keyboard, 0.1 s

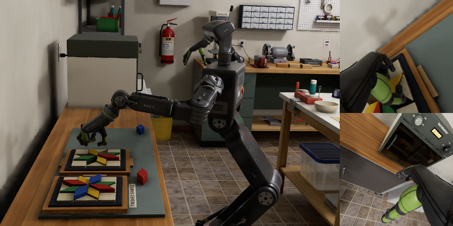R 161 354 2501, 1 100 0, -100 1 5, 96, tips 15 -12 123, 21 106 124, 4 106 125, -13 107 122, -28 104 102. L -277 564 1581, 0 100 1, 99 0 13, 22, tips 17 -21 107, 17 -72 107, 7 -44 69, -10 -41 60, -22 -39 55. Base. Camera 615, 1 25 97, 100 -4 0

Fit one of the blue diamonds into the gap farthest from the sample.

L> a5 r1 w24 q3 middle 0 0 1 ring 0 -1 1 little 1 0 1
